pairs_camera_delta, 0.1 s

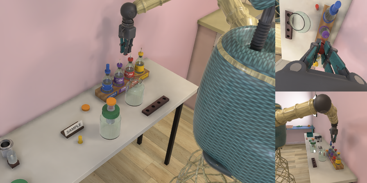R -65 -231 1742, -9 77 63, -74 -47 48, 13. Base. Camera 1197, 8 -77 -63

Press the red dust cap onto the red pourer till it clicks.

position x=+21 y=-17 z=+33 rotation rx=+0.2 ry=+0.5 rz=+0.1 grip=-13 | base forward=+0 left=+0 turn_left=+0.0
